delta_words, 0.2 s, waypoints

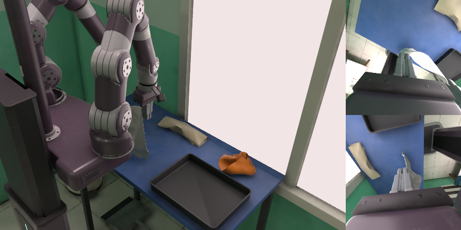R -88 795 1128, -4 100 5, -69 0 -73, 2. L -241 785 1275, 3 100 -2, 93 -3 -35, 2. Base. Camera 1041, 1 58 82, 100 -1 0

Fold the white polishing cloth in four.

R left 11 up 7 near 11 tipaway 0 open 4 L left 10 up 5 near 13 cw 6 open 3 B500500500
